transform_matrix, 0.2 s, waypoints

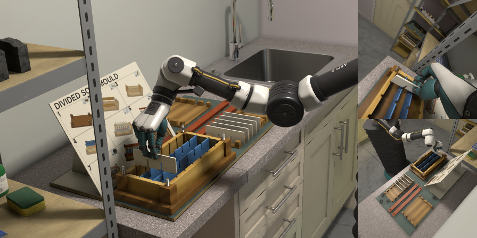R 622 -303 137, 5 6 -100, 62 78 8, 0, tips 14 39 124, 23 52 125, 6 54 125, -10 43 56, -22 42 51. Base. Camera 595 1069 815, -3 -92 -39, -100 6 -6
matrix: -0.784 0.618 0.054 0.622 0.621 0.782 0.060 -0.303 -0.005 0.081 -0.997 0.137; gripper: 0.000; thumb: 0.014 0.039 0.124; index: 0.023 0.052 0.125; middle: 0.006 0.054 0.125; ring: -0.010 0.043 0.056; little: -0.022 0.042 0.051
base: 0.000 0.000 0.000

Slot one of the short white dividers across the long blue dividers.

matrix: -0.778 0.623 0.080 0.621 0.628 0.777 0.057 -0.302 -0.027 0.094 -0.995 0.134; thumb: 0.016 0.054 0.119; index: 0.021 0.043 0.121; middle: 0.006 0.047 0.121; little: -0.021 0.041 0.051
